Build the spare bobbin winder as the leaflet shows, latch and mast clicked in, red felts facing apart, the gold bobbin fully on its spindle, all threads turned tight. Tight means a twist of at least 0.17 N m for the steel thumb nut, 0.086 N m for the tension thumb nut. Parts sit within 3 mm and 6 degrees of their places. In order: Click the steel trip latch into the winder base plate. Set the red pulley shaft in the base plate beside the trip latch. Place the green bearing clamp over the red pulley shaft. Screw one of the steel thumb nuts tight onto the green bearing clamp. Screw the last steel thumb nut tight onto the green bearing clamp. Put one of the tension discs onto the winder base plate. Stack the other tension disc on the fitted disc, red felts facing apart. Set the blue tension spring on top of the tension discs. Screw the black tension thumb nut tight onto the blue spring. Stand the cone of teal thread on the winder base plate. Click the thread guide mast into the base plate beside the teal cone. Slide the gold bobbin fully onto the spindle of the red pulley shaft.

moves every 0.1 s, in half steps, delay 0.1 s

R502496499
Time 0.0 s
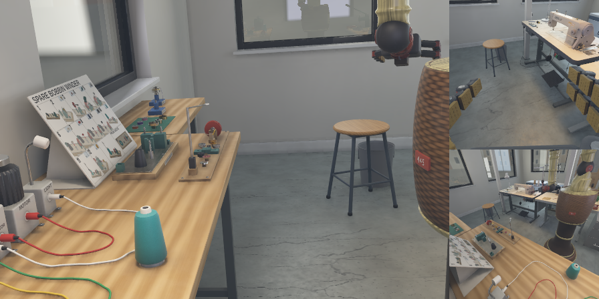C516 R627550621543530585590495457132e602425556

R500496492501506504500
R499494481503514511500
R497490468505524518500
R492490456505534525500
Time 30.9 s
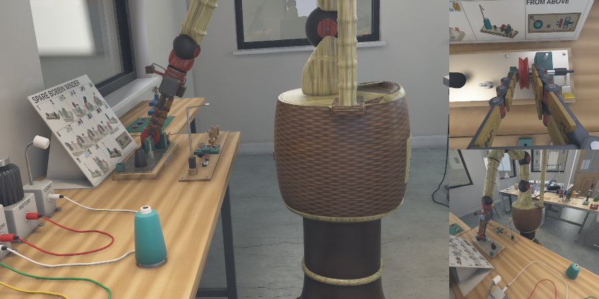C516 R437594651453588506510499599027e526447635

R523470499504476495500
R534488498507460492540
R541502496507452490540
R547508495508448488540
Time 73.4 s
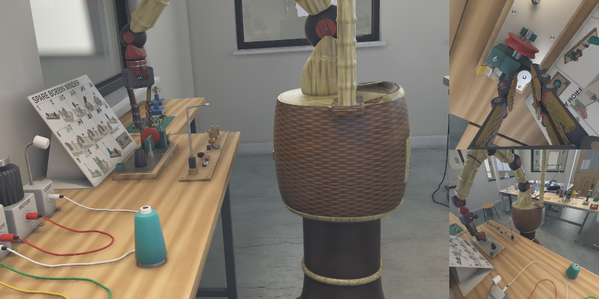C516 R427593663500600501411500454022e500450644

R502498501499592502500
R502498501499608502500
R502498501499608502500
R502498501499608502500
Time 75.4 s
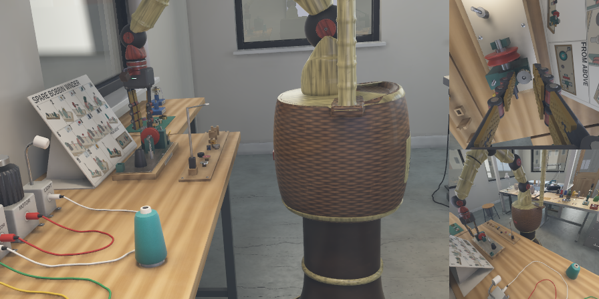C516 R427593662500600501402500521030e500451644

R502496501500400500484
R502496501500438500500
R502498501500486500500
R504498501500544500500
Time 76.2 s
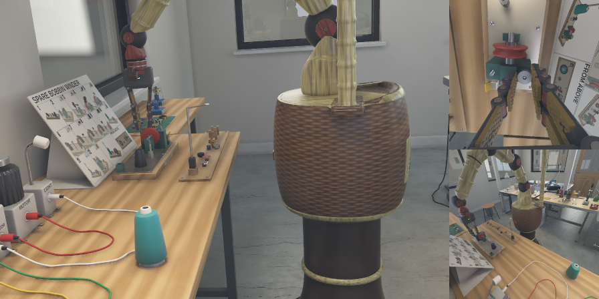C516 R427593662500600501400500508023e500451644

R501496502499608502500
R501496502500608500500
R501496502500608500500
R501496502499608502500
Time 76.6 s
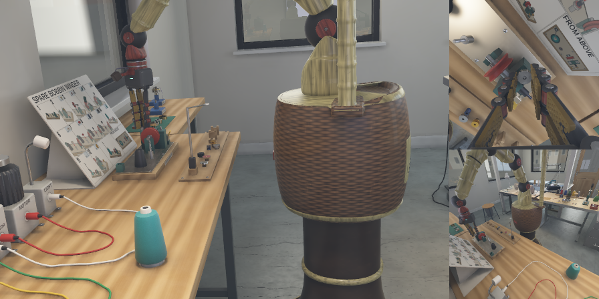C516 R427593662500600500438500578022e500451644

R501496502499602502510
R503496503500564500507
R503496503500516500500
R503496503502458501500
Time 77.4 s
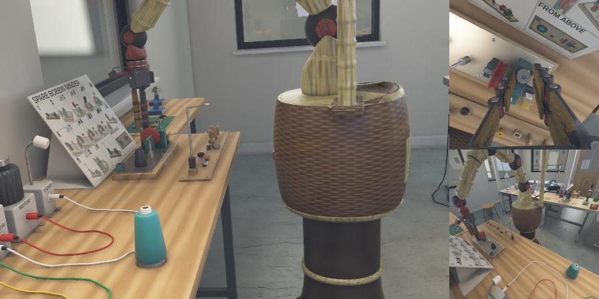C516 R427593662499600501451499587029e501451644

R502496501500390500500
R504496501500392500500
R504496501500392500500
R502496501500390500500
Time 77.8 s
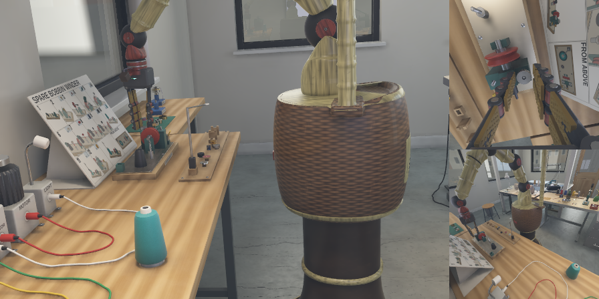C516 R427593662499600501402499522029e501451644

R501496502501398498485
R501498502501438498500
R504498501
hold
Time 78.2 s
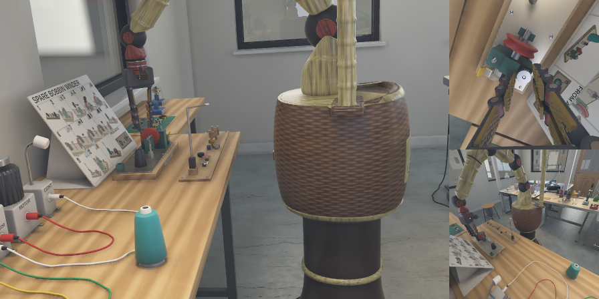C516 R427593662500600501411500455029e500451644

hold
hold
hold
hold
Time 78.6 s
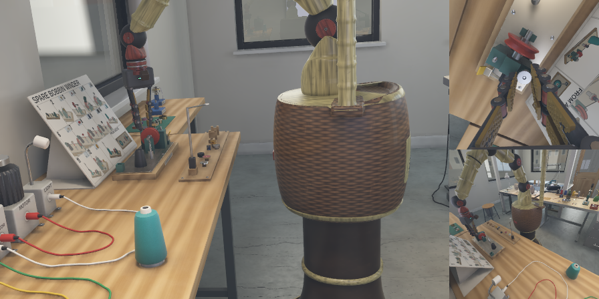C516 R427593662500600501411500455023e500451644

hold
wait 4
R503496503499546502500
R503496503499592502500
R503496503499606502500
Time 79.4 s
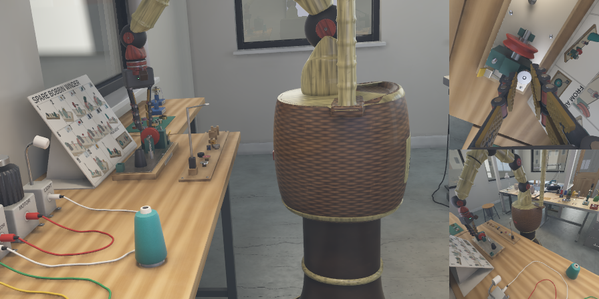C516 R427593662500600501405500467022e500451644

R503496503499608502500
R503496503499610502500
R503496503499610502500
R503496503499610502500
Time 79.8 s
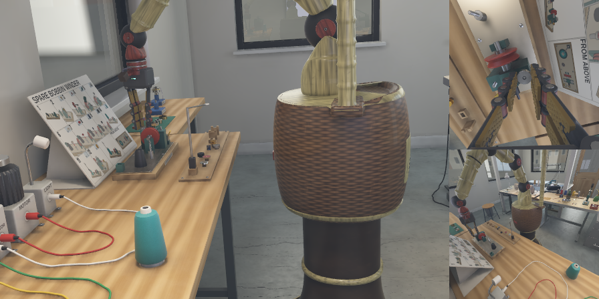C516 R427593662500600501411500546022e500451644

R503496503500610500500
R503496503500610500500
R505496504500602500510
R505496504500566500507
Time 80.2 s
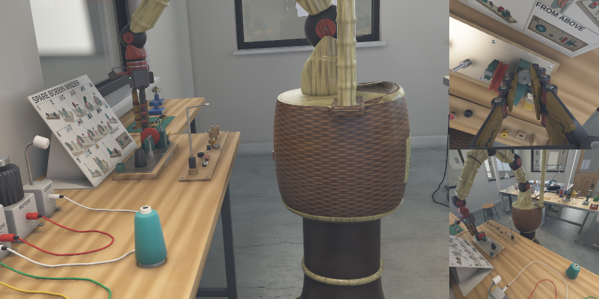C516 R427593662500600500474500597022e501451644

R506496502
R504496501500494500500
hold
hold
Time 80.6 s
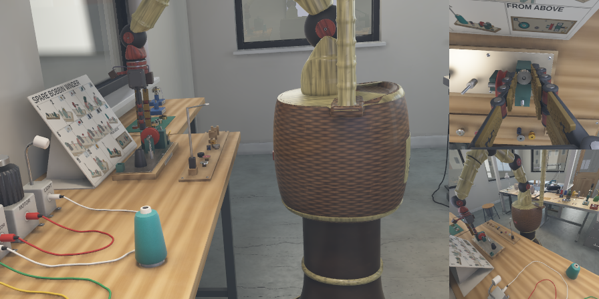C516 R427593663499600500499500600026e501451644

hold
hold
R502498501500464500500
R502496501500428500500
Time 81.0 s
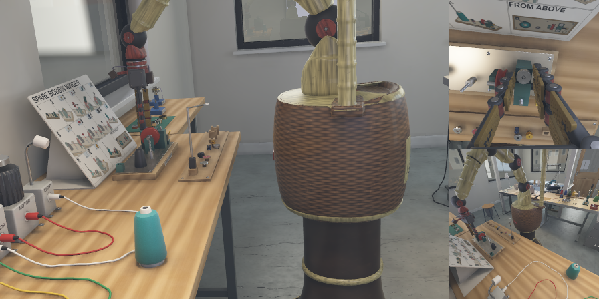C516 R427593662500600500498500600029e501451644

R502496501500416500500
R502496501500414500500
R504498501500414500500
R503498503500420500484
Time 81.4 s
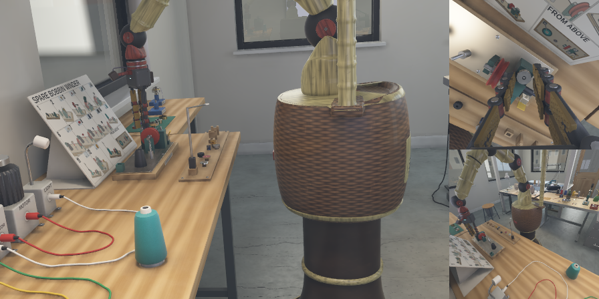C516 R426593662500600500442500581029e500451644

R501496502500452500500
R502496501
hold
R504498501499508502500
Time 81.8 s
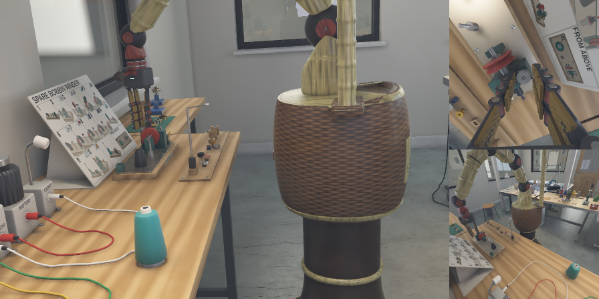C516 R426593662500600500416500554026e500451644

R501496502499542502500
R501496502500570500500
R501496502500552500500
hold
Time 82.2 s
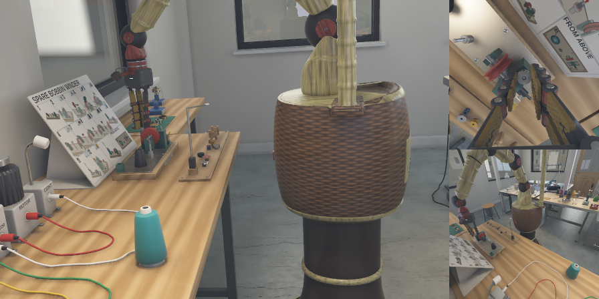C516 R426593662500600500434500575023e500451644

hold
hold
R503496503500502500510
R503496503500502500507
hold
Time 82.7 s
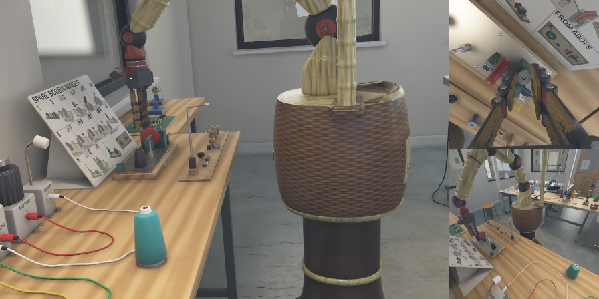C516 R426593662499600500440500580022e501451644

hold
R504498501500502500500
R502498499
hold
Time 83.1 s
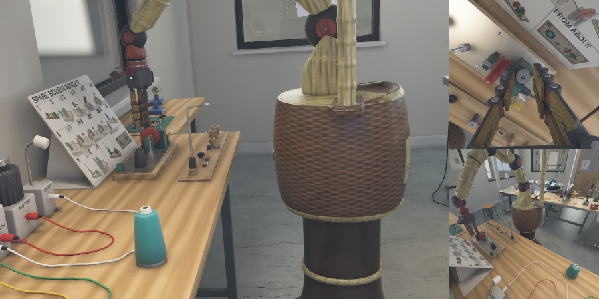C516 R427593663499600500441500581030e501451644

R502496501
hold
hold
R504476501
R508458500500502500500
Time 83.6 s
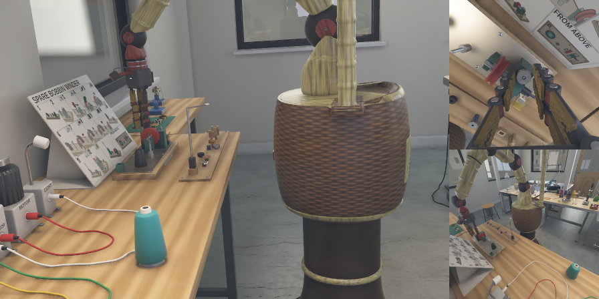C516 R427593662500600500441500581030e501451644

R536456498500508500500
R570472496500512500500
R590492493500514500500
R597512491500514500500
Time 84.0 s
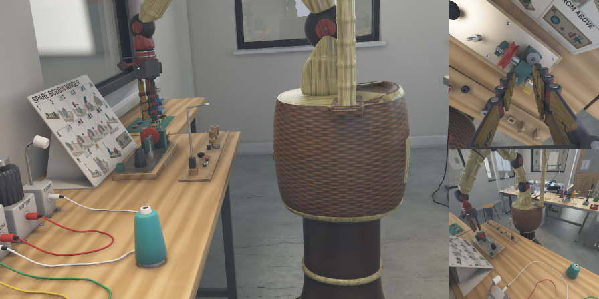C516 R437586662499600501446499584030e508444643

R596524493498512499500
R596530493499510498500
R596530493501512498500
R596530493501512498500
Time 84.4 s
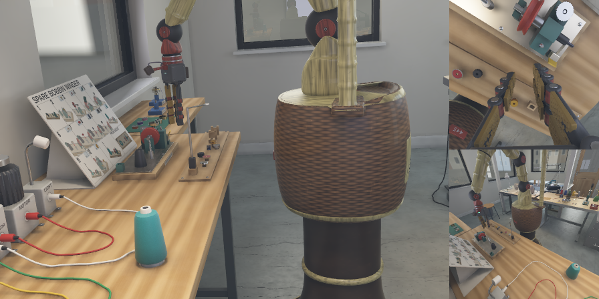C516 R458592660499600500454500589030e518439642

R596532493500510500500
R592534492500510500500
R579530492499510498500
R564528496499508498500
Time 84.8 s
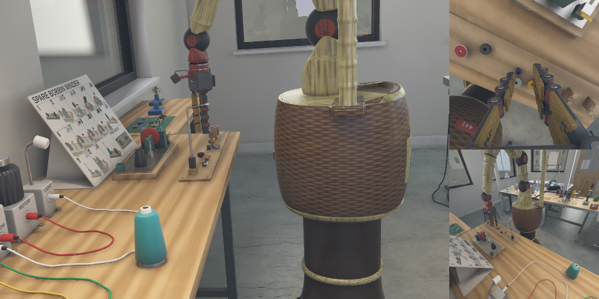C516 R478599658499600500462500592030e524438642

R540526497
R521524498500502500500
R508514500
hold
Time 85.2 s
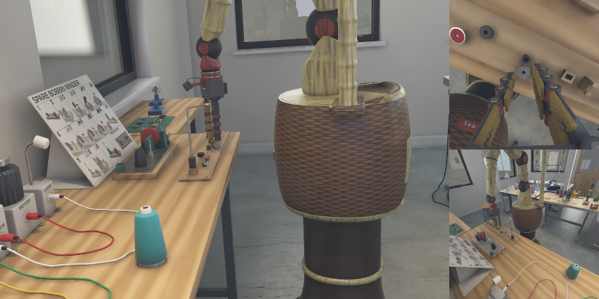C516 R485606657500600500465500594030e524440643

hold
hold
hold
hold
R500498500
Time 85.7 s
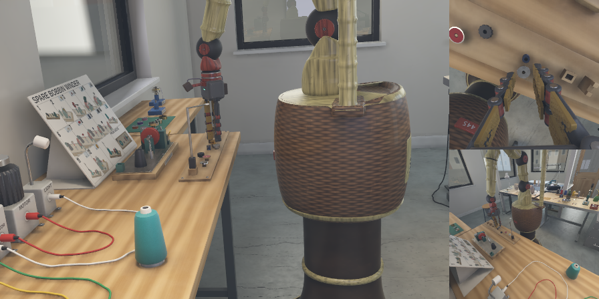C516 R485606657500600500465500594030e524441644

hold
hold
hold
R501510498
R501522498501502498500
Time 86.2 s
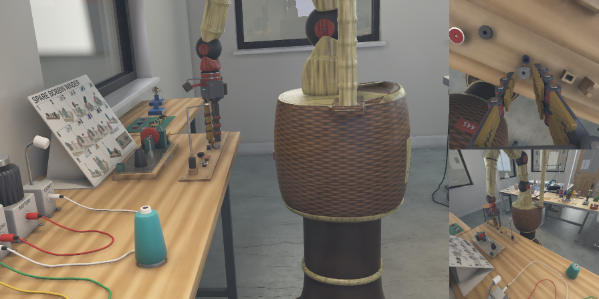C516 R485606657500600500465500594030e524441644

R502522499
R502516499500500500484
R504508501
hold
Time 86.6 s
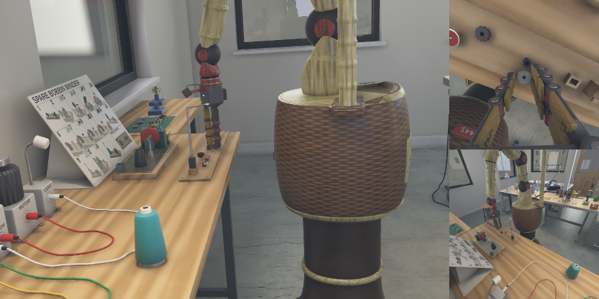C516 R484610657501600500465500594029e520444644

hold
hold
hold
hold
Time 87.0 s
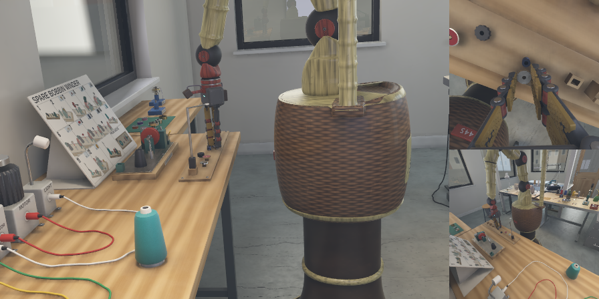C516 R485611656501600500465500594023e519444645

hold
hold
R499482504502492501500
R495464503502484501500
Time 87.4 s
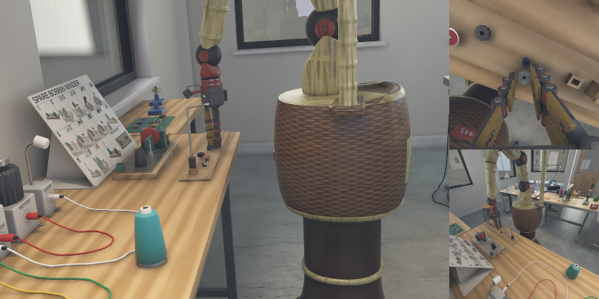C516 R485611657501600500465500594022e519444645

R487454502500468500500
R476452503498454499500
R461454505498448499500
R453458505500446500500
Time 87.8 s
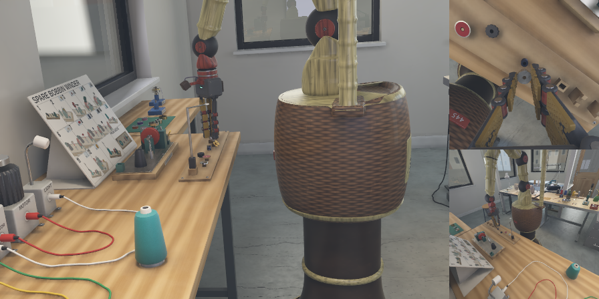C516 R481602657500600500445500583022e524439642

R444462506500446500500
R440466505500444500500
R438470506500444500500
R435470508500446500500
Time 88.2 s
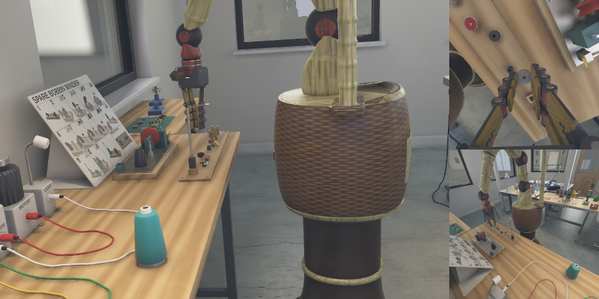C516 R469594658500600501415500553022e523437641

R435472508500446500500
R433472507499446502500
R435474508499446502500
R437474508499446502500
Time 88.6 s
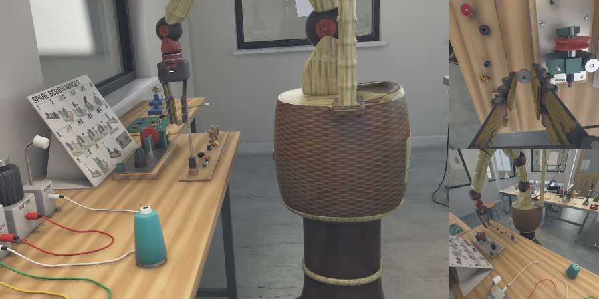C516 R454589660501600501401501514022e518439641

R448482507500452500500
R459490504500460500500
R476502503499472502500
R491510502499486502500
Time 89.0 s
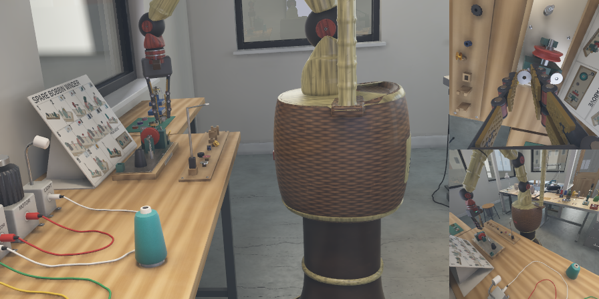C516 R442585661501600501402501478022e512441642

R501508502499494502500
hold
R502496501
hold
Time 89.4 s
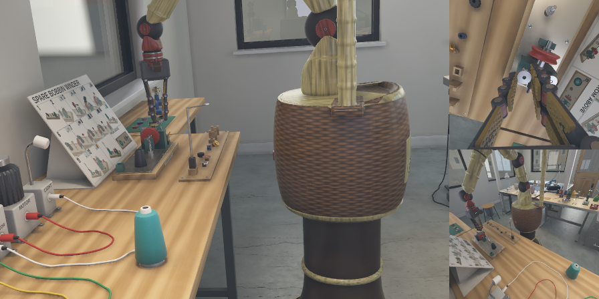C516 R440587661500600501404500471022e511442642

R502498501
R504502501
R504506499
R504508499501500498500
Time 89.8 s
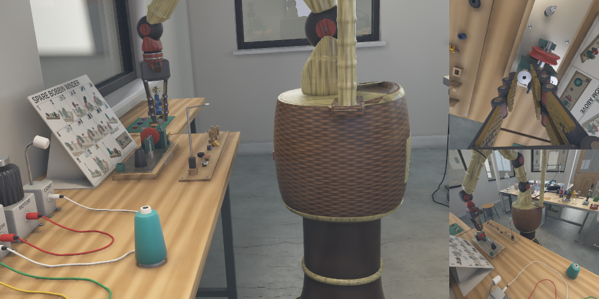C516 R441588661500600501404500471022e511443642

R502506501
R502502501
R504502501
R504502501
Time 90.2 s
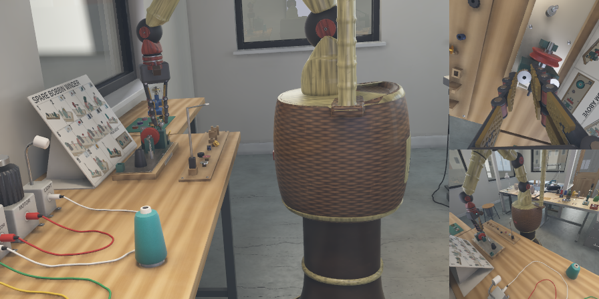C516 R441590661501600501404501471022e509444642

R502502501
R502504501
R502506501
R504506501
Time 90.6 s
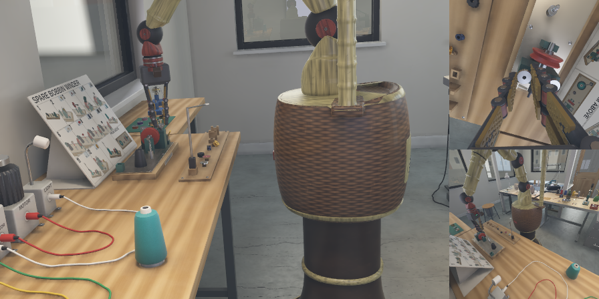C516 R441591661501600501404501471022e509445642

R504504501
R504508501
hold
R502498501
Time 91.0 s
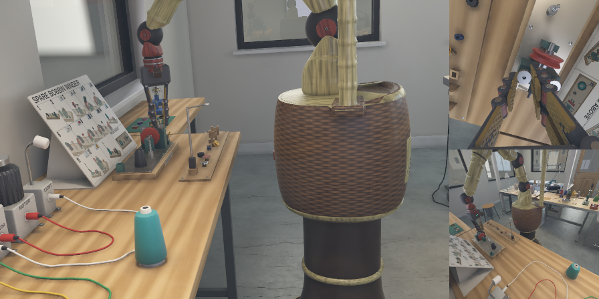C516 R441592661500600501404501471022e508445643

hold
hold
hold
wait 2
R504498501499542502500
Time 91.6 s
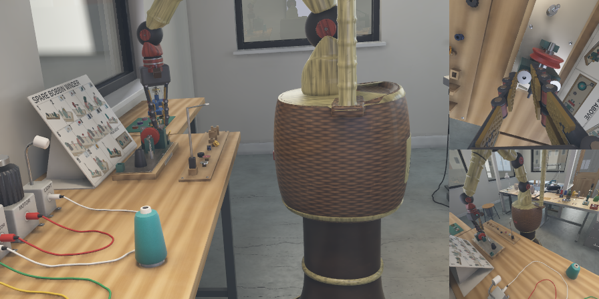C516 R441592661501600501404501471022e508445643

R504498501501586502500
R504498501502600501500
R504498501500598500500
R504498501499600502500
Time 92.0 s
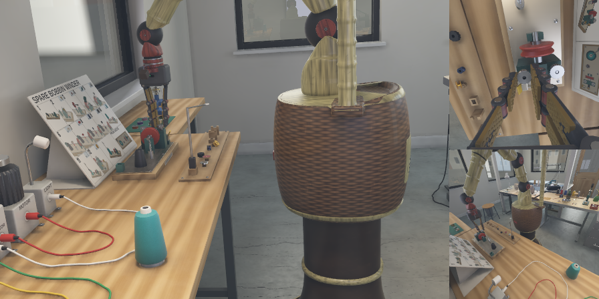C516 R441592661501600501405500530022e509445642

R504498501501600502500
R504498501501600502500
R504498501500600500500
R504498501500600500500
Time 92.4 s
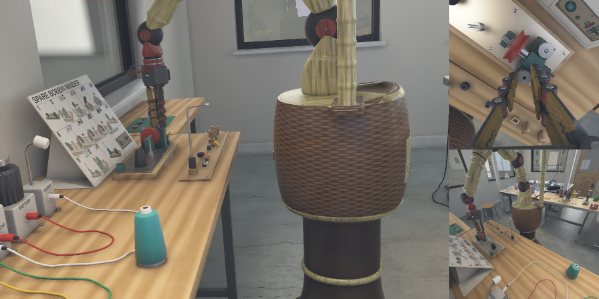C516 R440592661500600501452499588022e509445642

R504498501502592501510
R504498501500558500507
R504498501500514500500
R504498501500462500500
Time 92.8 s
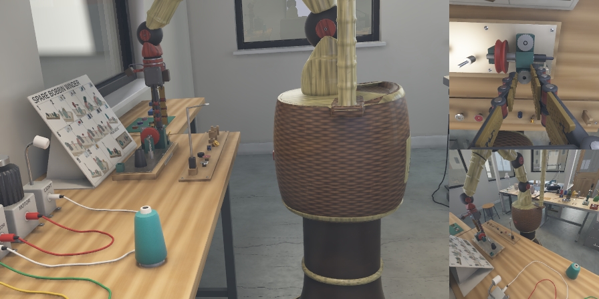C516 R440592661500600501504499600023e509445643

R504496501500420500500
R502496501500402500500
R502496501500400500500
R502496501500400500500
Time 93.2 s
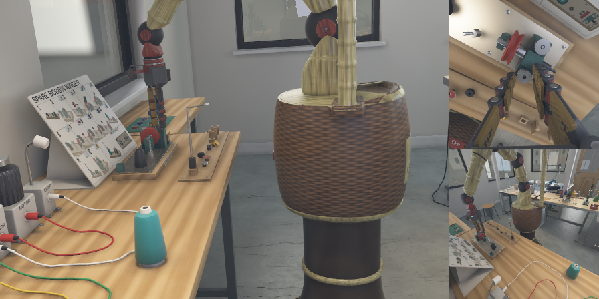C516 R441592661500600501447499585029e509445642

R502496501499400498500
R502498501499400498500
R501498502500400500500
R503496503500400500500
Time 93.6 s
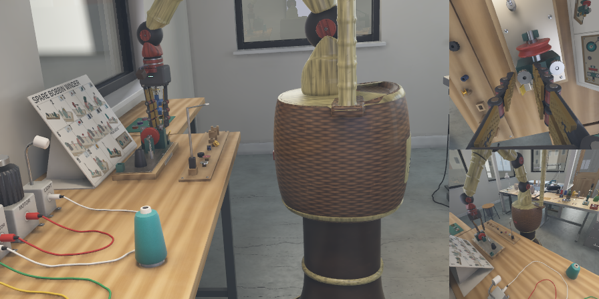C516 R441592661501600501403500525029e509445642

R504496501498408499485
R502496501498444499500
R502498501500488500500
R502498501502540501500
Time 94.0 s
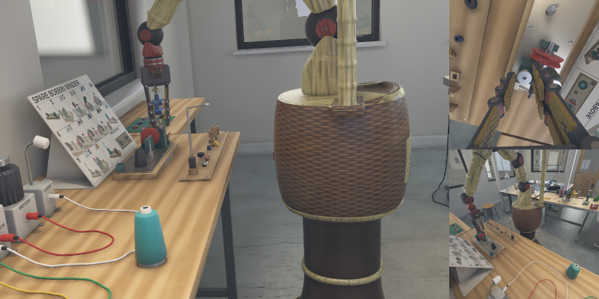C516 R441592661500600501404501473029e509445643

R502498501500580500500
R502496501499596502500
R503496503501600502500
R503496503501600502500
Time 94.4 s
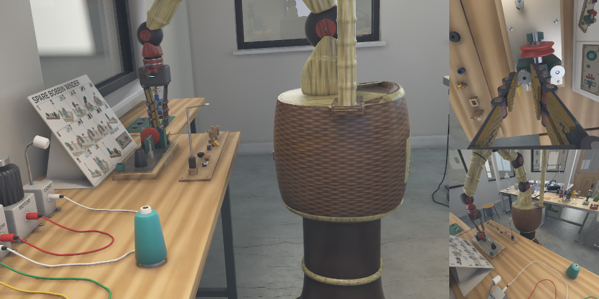C516 R441592661500600501405500531022e509445643

R504496501500598500500
R504496501500598500500
R504496501501600502500
R504496501501600502500
